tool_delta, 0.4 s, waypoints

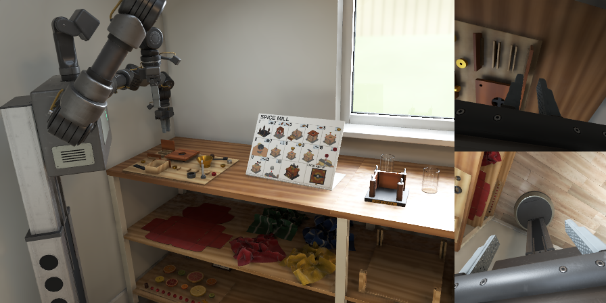R -264 287 1421, 0 100 0, 20 0 -98, 110. L -379 621 2235, 0 100 0, 50 0 87, 24. Base. Camera 755, -2 33 95, 100 6 0

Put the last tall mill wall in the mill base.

R500500500 L496495564
